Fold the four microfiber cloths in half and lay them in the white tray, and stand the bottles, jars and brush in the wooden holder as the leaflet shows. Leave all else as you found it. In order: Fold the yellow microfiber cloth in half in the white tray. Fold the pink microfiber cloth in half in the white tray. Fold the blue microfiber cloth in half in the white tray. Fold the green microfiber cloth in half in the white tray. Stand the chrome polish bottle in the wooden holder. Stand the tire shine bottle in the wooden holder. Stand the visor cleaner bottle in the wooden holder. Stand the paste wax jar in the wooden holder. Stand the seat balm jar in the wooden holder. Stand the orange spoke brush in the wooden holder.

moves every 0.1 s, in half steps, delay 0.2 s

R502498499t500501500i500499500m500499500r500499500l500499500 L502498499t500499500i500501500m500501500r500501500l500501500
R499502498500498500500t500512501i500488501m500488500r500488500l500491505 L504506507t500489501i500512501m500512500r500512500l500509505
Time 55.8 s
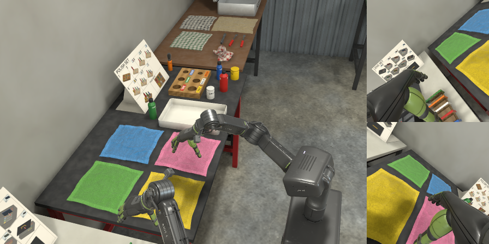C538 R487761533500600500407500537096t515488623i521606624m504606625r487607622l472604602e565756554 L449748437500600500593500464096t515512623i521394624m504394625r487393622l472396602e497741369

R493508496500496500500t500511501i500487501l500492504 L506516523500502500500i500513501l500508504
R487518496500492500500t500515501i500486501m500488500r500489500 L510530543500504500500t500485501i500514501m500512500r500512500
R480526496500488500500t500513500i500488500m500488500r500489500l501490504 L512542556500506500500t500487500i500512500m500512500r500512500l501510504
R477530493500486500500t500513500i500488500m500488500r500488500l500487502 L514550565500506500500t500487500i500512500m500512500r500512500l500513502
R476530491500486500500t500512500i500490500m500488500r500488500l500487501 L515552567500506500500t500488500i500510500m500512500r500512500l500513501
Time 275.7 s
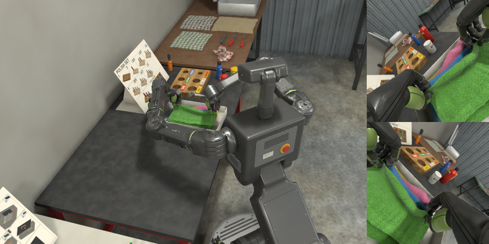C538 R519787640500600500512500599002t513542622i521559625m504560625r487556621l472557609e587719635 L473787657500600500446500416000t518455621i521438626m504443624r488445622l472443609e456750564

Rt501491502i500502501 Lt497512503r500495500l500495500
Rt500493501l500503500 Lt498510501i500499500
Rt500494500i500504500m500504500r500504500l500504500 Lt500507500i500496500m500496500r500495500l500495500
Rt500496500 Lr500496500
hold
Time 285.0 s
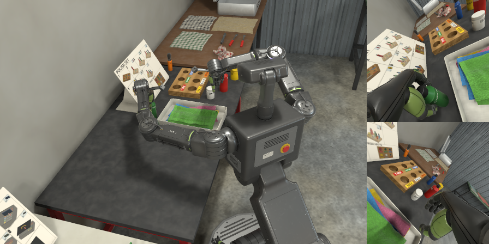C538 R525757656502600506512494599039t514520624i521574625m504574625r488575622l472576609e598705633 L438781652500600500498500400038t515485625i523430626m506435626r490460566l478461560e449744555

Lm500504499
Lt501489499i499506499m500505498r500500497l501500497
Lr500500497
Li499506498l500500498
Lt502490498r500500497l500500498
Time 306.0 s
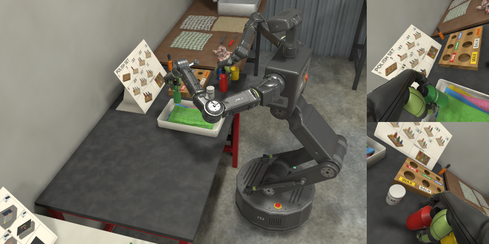C538 R543779715500600501418500557064t515506625i523586626m506585626r490540566l478539559e598714767 L473759658500600500555500417033t516482624i524432625m507435625r490457556l478458551e519738575

Rt500503500i500496500m500495500
Rt500503500i500495500m500494500
Rt500504500i500495500m500494500
Ri500495500m500494500
Rt500504500i500495500m500494500
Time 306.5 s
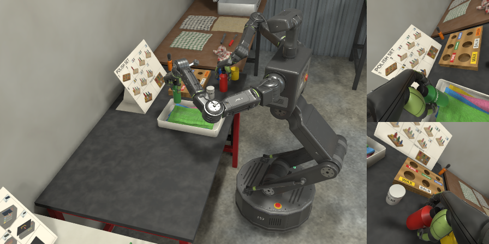C538 R543778715500600501418500557053t515510625i523580626m506578626r490540566l478539559e598714767 L473759658500600500555500417033t516482624i524432625m507435625r490457556l478458551e519738575

Rt500504500i500495500m500499500
Rt500504500i500494500
Rt500500499i500499499m500498499
Rt500505499i500497499m500494498
Rt501512499i499494499m500492498r500500497l501500498
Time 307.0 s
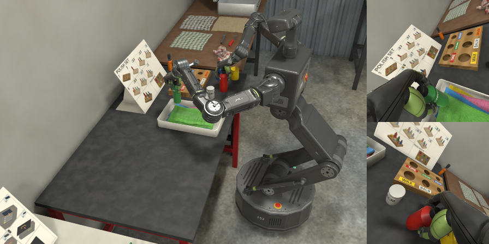C538 R543778715500600501418500558045t515514625i524574626m506574626r490540566l478539559e598714767 L473759658500600500555500417033t516482624i524432625m507435625r490457556l478458551e519738575

Rt501516498i499493499m500493498
Rr500500497l501501497
Rt501516498i499492499m500492498r500500497l501500497
Rr500500497
Rr500500497l500500498
hold
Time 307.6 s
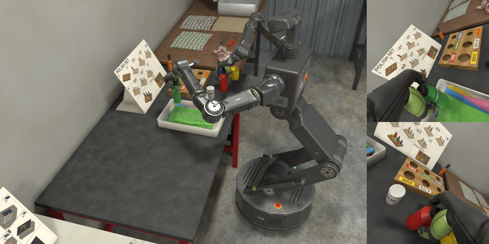C538 R543779715500600501418500557042t515515624i523573625m506572625r490540562l479539556e598714767 L473759658500600500555500417033t516482624i524432625m507435625r490457556l478458551e519738575

Rr500501497l500500498
hold
R502496501l500501498 Lt500485498
R502488501
R502476501r500501499l500501499
R495462503
